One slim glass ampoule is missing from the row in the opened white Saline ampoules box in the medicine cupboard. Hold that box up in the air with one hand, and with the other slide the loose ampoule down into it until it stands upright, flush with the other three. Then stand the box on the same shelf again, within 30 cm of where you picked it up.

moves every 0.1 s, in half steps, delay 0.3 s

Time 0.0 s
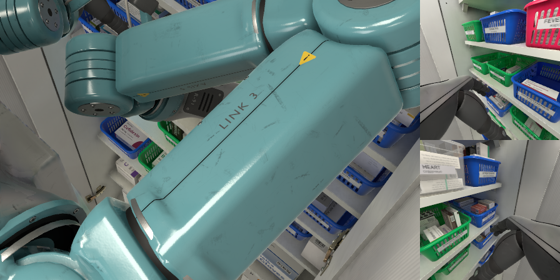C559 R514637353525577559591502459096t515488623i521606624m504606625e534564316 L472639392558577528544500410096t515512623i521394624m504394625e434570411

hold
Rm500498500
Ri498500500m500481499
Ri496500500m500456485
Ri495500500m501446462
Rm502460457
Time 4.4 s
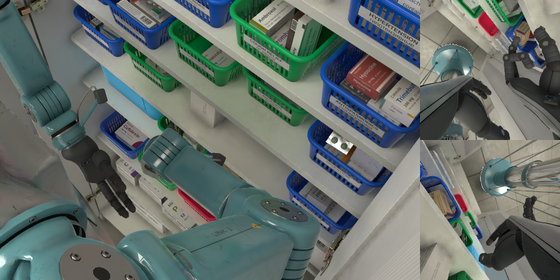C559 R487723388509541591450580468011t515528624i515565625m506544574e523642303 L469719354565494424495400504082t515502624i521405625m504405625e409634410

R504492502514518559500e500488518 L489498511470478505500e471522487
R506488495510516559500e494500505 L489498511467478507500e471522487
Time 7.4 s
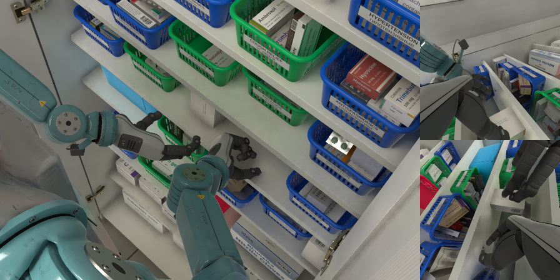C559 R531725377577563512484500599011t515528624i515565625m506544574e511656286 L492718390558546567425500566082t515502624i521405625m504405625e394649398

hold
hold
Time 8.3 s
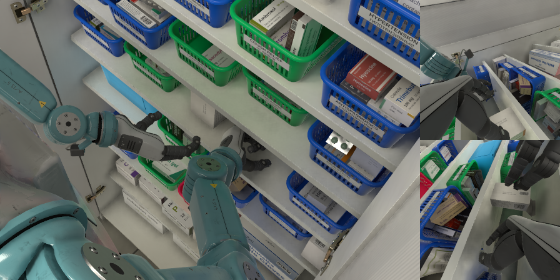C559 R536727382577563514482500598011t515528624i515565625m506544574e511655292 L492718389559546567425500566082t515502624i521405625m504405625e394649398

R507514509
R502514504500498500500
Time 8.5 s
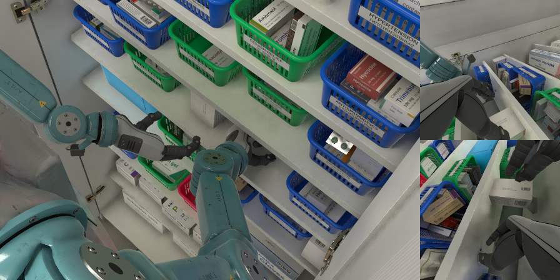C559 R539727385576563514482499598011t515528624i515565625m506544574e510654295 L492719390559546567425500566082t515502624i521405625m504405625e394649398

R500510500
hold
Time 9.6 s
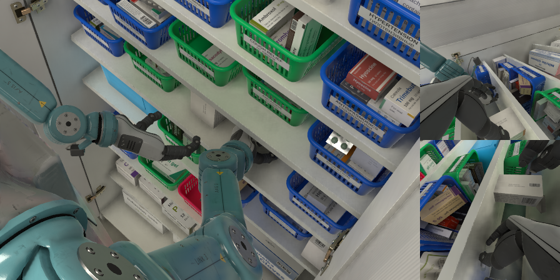C559 R541731387576563515481499598009t515531624i515565625m506544574e507653301 L492719390559546567425500566082t515502624i521405625m504405625e394649398

Rt500504500i501495500
Rt500504500
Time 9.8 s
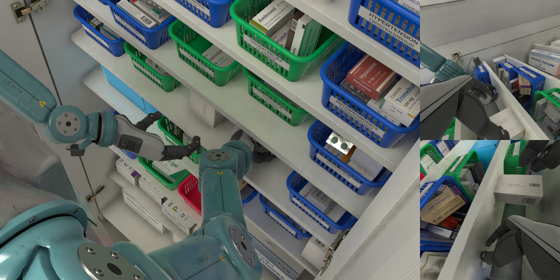C559 R541731387576563515482499598004t515533624i515562625m506544574e507653301 L492719390559546567425500566082t515502624i521405625m504405625e394649398

Rt500502500i500497500
Rt500503499i500497499m500500499
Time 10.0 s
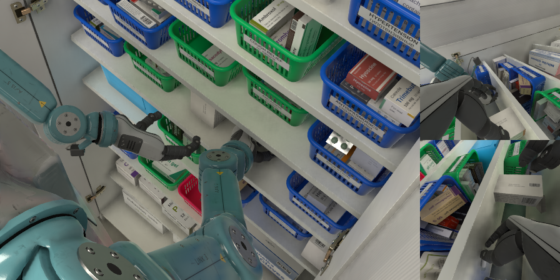C559 R541731387576563515482499598001t515536624i516559625m506544574e507653301 L492719390559546567425500566082t515502624i521405625m504405625e394649398

Rt501505498i501495498m500500497
hold
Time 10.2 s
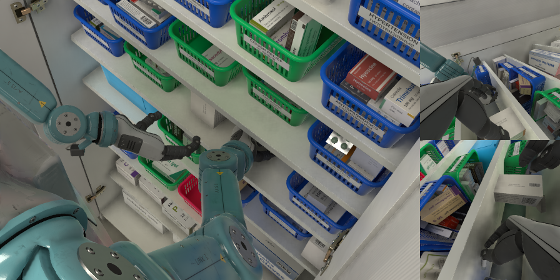C559 R541731387576563515482499598000t515537625i516557626m506544574e507653301 L492719390559546567425500566082t515502624i521405625m504405625e394649398

Rt501507498i501494498m500500497
Rm500500497
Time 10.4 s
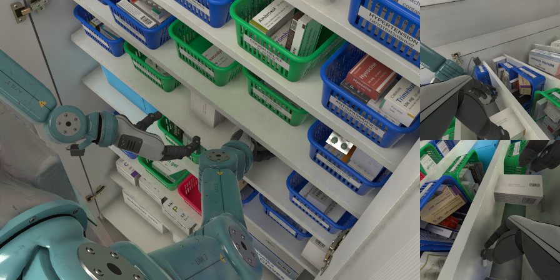C559 R541731387576563515482499598000t515537625i516557626m506544574e507653301 L492719390559546567425500566082t515502624i521405625m504405625e394649398

Rm500500497
Rm500500497
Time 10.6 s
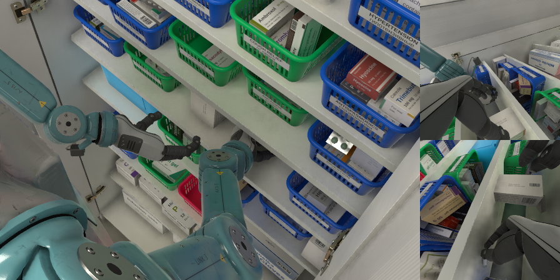C559 R541731387576563515482499598000t515538624i516556625m506544572e507653301 L492719390559546567425500566082t515502624i521405625m504405625e394649398

R500496500
R500492498m500500497
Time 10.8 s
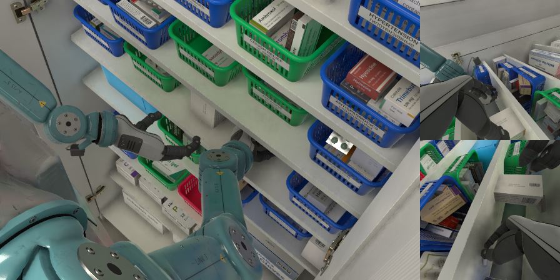C559 R541731387576563515482499598000t515538624i516556625m506544570e507653301 L492719390559546567425500566082t515502624i521405625m504405625e394649398

R493486493
R482480484498502500500
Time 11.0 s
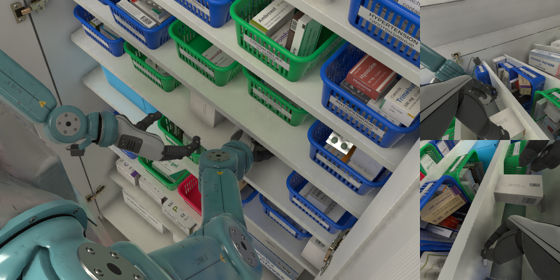C559 R541731387576563515482499598000t515538624i516556625m506544568e507653301 L492719390559546567425500566082t515502624i521405625m504405625e394649398

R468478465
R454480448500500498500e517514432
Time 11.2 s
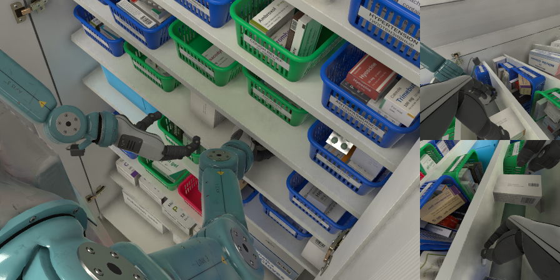C559 R541730387576563515482499598000t515538624i516556625m506544567e508653300 L492719390559546567425500566082t515502624i521405625m504405625e394649398

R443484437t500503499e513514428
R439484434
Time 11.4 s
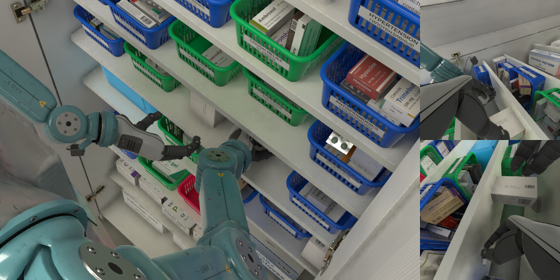C559 R539728386576563514482500598000t515538624i516556625m506544565e509654296 L492719390559546567425500566082t515502624i521405625m504405625e394649398

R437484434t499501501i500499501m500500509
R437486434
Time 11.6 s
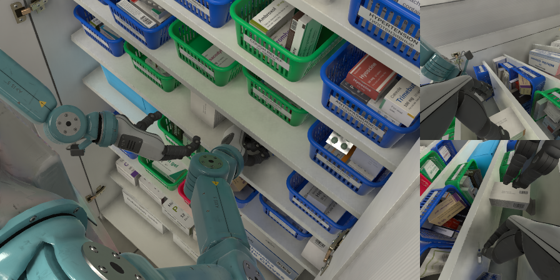C559 R535726380576563514482500598000t516541623i517553624m506544565e511655289 L492719390559546567425500566082t515502624i521405625m504405625e394649398

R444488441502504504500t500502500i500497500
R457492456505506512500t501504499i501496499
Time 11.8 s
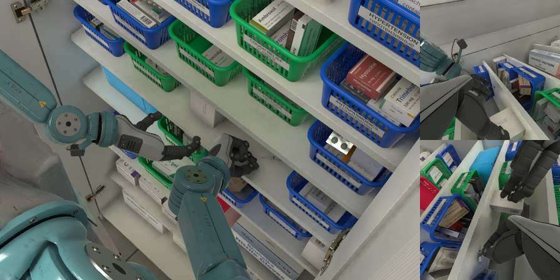C559 R528724373577563514482500598000t516541623i517553624m506544565e512657281 L492719389559546567425500566082t515502624i521405625m504405625e394649398

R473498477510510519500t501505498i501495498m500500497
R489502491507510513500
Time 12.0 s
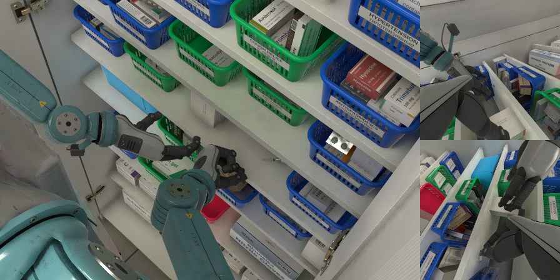C559 R521722366576563514482500598000t515541625i516554626m507543572e511658274 L492719390559546567425500566082t515502624i521405625m504405625e394649398

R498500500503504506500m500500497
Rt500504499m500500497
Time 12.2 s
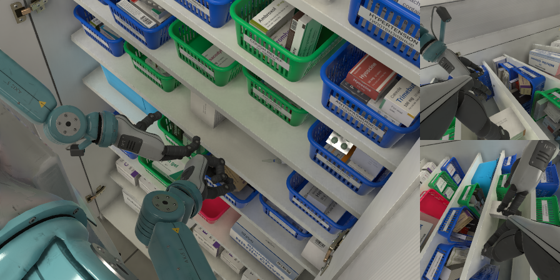C559 R516721361574566514484498599000t515541625i516553626m506544574e510658269 L492718389559546567425500566082t515502624i521405625m504405625e394649398

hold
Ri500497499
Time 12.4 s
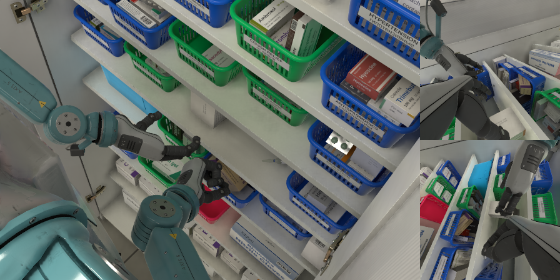C559 R515722360571569513488494599000t515541624i517552625m507544571e509659268 L492718389559546567425500566082t515502624i521405625m504405625e394649398

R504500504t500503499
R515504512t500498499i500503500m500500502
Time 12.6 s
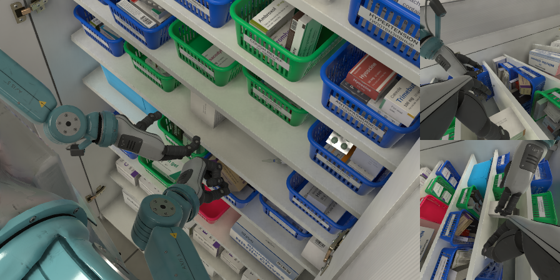C559 R515722360570570513488494599000t515541624i517552625m507544569e509659268 L492719390559546567425500566082t515502624i521405625m504405625e394649398

R533508527498502496500t500490500i499510501m500500504
R553512545495504494500t500488500i499512500m500500505
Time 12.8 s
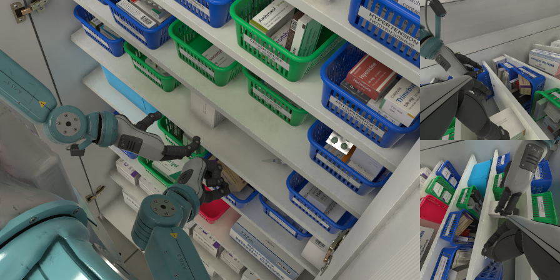C559 R515722360570570513488494599000t515541624i516553625m507544569e509659268 L492719389559546567425500566082t515502624i521405625m504405625e394649398

R566516556493504495500
R570516557493502495500t500495500i499505500
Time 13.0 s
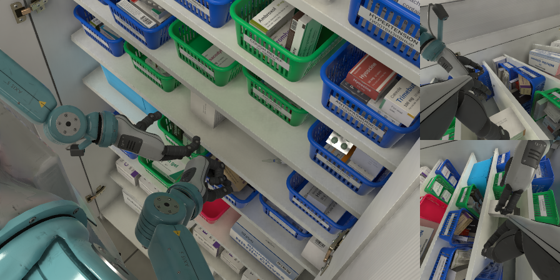C559 R517722362571570513488494599000t515540624i516554625m507544570e509659269 L492718389559546567425500566082t515502624i521405625m504405625e394649398

R561514548495502494500
R542510534498502496500
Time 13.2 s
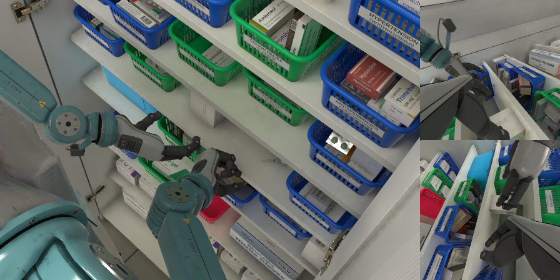C559 R523724367573568510490496599006t515532624i516562625m507544573e510658273 L492718389559546567425500566082t515502624i521405625m504405625e394649398

R524504520
hold
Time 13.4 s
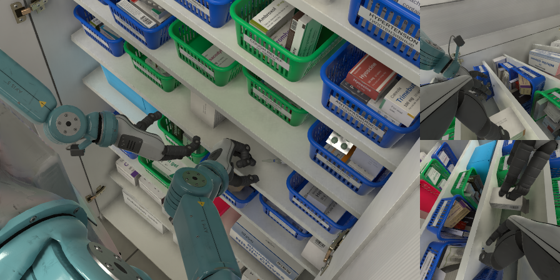C559 R531725373574567508491499600010t515529624i515565625m507544574e510658281 L492719390559546567425500566082t515502624i521405625m504405625e394649398

hold
hold
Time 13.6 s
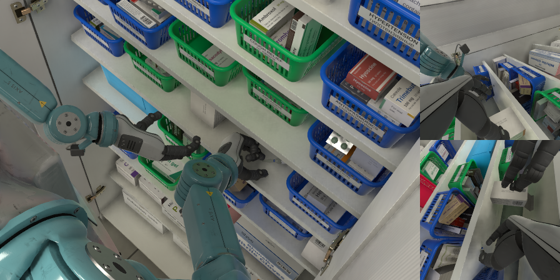C559 R535726376575566507491500600011t515529624i515565626m507544574e510657286 L492719390559546567425500566082t515502624i521405625m504405625e394649398

R504502504
R507504509498502500500
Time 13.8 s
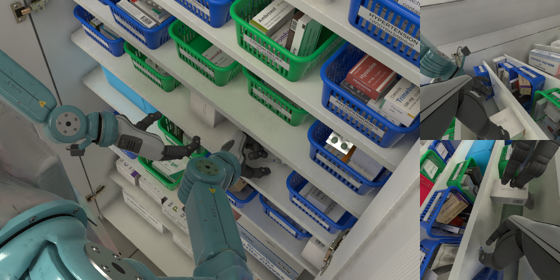C559 R535726376575566507491500600011t515529624i515565626m507544574e510656287 L492719390559546567425500566082t515502624i521405625m504405625e394649398

R512506517
R514510519500502500500
R511514513
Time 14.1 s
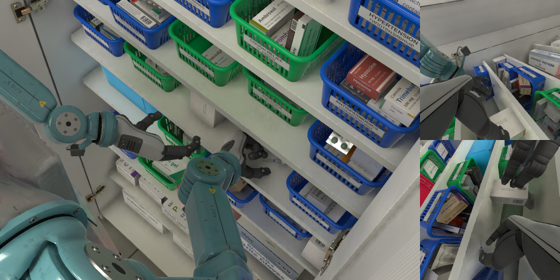C559 R536726376575566507491500600011t515529624i515565626m507544574e510656287 L492719390559546567425500566082t515502624i521405625m504405625e394649398

R505518506
R502514502
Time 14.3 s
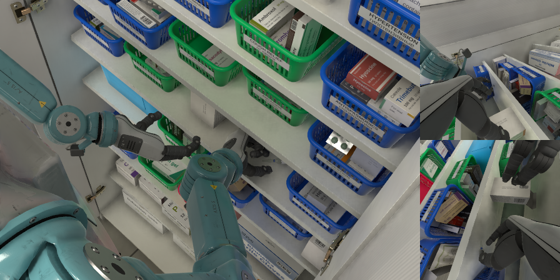C559 R537727378575566506492500600011t515529624i515565626m507544574e509656290 L492718389559546567425500566082t515502624i521405625m504405625e394649398

R500510502
hold
